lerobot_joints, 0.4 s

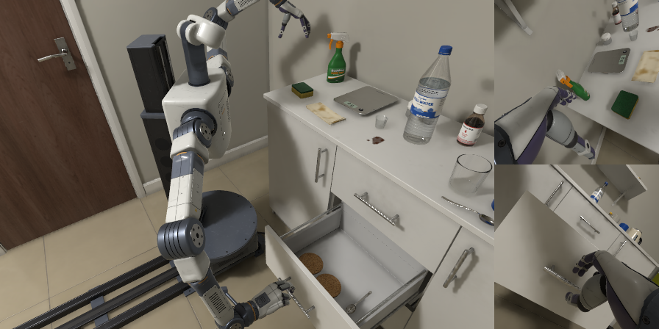R joints 26 76 -97 68 -133 -70 -160, 375 -476 111, 53 41 -74, 59 46 67, 41, tips 15 20 124, 23 76 125, 5 77 125, -10 40 65, -22 40 57. L joints 27 120 11 106 119 -82 20, 380 411 700, 0 0 -100, -100 0 0, 96, tips 15 12 123, 21 -106 124, 4 -106 125, -13 -107 122, -28 -104 102. Torso joints 421. Base. Camera 381 -1021 1113, -14 77 -62, 99 13 -6
{"right_j1.pos": 26.3, "right_j2.pos": 75.7, "right_j3.pos": -97.1, "right_j4.pos": 67.5, "right_j5.pos": -133.0, "right_j6.pos": -69.5, "right_j7.pos": -160.4, "right_grip.pos": 43, "right_thumb_x.pos": 15.2, "right_thumb_y.pos": 20.0, "right_thumb_z.pos": 124.4, "right_index_x.pos": 22.6, "right_index_y.pos": 75.5, "right_index_z.pos": 124.6, "right_middle_x.pos": 5.3, "right_middle_y.pos": 77.1, "right_middle_z.pos": 124.8, "right_ring_x.pos": -9.7, "right_ring_y.pos": 40.3, "right_ring_z.pos": 64.9, "right_little_x.pos": -21.5, "right_little_y.pos": 39.5, "right_little_z.pos": 56.7, "left_j1.pos": 26.5, "left_j2.pos": 120.4, "left_j3.pos": 11.4, "left_j4.pos": 105.9, "left_j5.pos": 118.7, "left_j6.pos": -81.6, "left_j7.pos": 19.7, "left_grip.pos": 100, "left_thumb_x.pos": 15.0, "left_thumb_y.pos": 12.0, "left_thumb_z.pos": 123.1, "left_index_x.pos": 21.1, "left_index_y.pos": -105.7, "left_index_z.pos": 124.2, "left_middle_x.pos": 4.0, "left_middle_y.pos": -106.2, "left_middle_z.pos": 125.3, "left_ring_x.pos": -12.6, "left_ring_y.pos": -106.9, "left_ring_z.pos": 121.5, "left_little_x.pos": -28.2, "left_little_y.pos": -104.4, "left_little_z.pos": 102.2, "t1.pos": 420.8, "forward.pos": 0.0, "left.pos": 0.0, "turn_left.pos": 0.0}

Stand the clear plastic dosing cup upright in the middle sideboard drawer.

{"right_j1.pos": 26.4, "right_j2.pos": 91.5, "right_j3.pos": -95.5, "right_j4.pos": 84.8, "right_j5.pos": -133.2, "right_j6.pos": -65.7, "right_j7.pos": -161.9, "right_grip.pos": 66, "right_thumb_x.pos": 15.1, "right_thumb_y.pos": 7.5, "right_thumb_z.pos": 124.3, "right_index_x.pos": 23.6, "right_index_y.pos": 85.5, "right_index_z.pos": 125.6, "right_middle_x.pos": 6.3, "right_middle_y.pos": 85.1, "right_middle_z.pos": 125.8, "right_ring_x.pos": -9.7, "right_ring_y.pos": 40.4, "right_ring_z.pos": 65.6, "right_little_x.pos": -21.5, "right_little_y.pos": 39.5, "right_little_z.pos": 58.7, "left_j1.pos": 26.5, "left_j2.pos": 120.4, "left_j3.pos": 11.4, "left_j4.pos": 105.9, "left_j5.pos": 118.7, "left_j6.pos": -81.5, "left_j7.pos": 19.7, "left_grip.pos": 100, "left_thumb_x.pos": 15.0, "left_thumb_y.pos": 12.0, "left_thumb_z.pos": 123.1, "left_index_x.pos": 21.1, "left_index_y.pos": -105.7, "left_index_z.pos": 124.2, "left_middle_x.pos": 4.0, "left_middle_y.pos": -106.2, "left_middle_z.pos": 125.3, "left_ring_x.pos": -12.6, "left_ring_y.pos": -106.9, "left_ring_z.pos": 121.5, "left_little_x.pos": -28.2, "left_little_y.pos": -104.4, "left_little_z.pos": 102.2, "t1.pos": 420.8, "forward.pos": 0.0, "left.pos": 0.0, "turn_left.pos": 0.0}
